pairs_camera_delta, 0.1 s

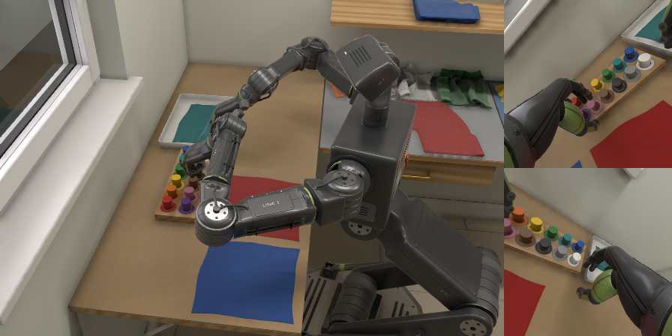R -77 -107 1792, -1 81 59, -95 -19 25, 44, tips 15 17 124, 24 76 126, 6 76 125, -10 40 66, -21 39 59. L -142 17 1636, 3 76 64, 95 19 -26, 44, tips 15 -17 124, 24 -76 126, 6 -77 126, -10 -40 66, -21 -39 59. Base. Camera 1141, -1 -78 -62

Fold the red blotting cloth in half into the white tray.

R: position x=-1 y=+0 z=+1 grip=+1 thumb thumb_x=+0 thumb_y=+0 thumb_z=+0 index index_x=+0 index_y=+0 index_z=+0 middle middle_x=+0 middle_y=+0 middle_z=+0 ring ring_x=+0 ring_y=+0 ring_z=+0 little little_x=+1 little_y=+0 little_z=-1 | L: position x=-1 y=+0 z=+1 rotation rx=+0.0 ry=+0.1 rz=-0.1 grip=+1 thumb thumb_x=+0 thumb_y=+0 thumb_z=+0 index index_x=+0 index_y=+0 index_z=+0 ring ring_x=+0 ring_y=+0 ring_z=+0 little little_x=+0 little_y=+0 little_z=+0 | base forward=-5 left=+0 turn_left=+0.1
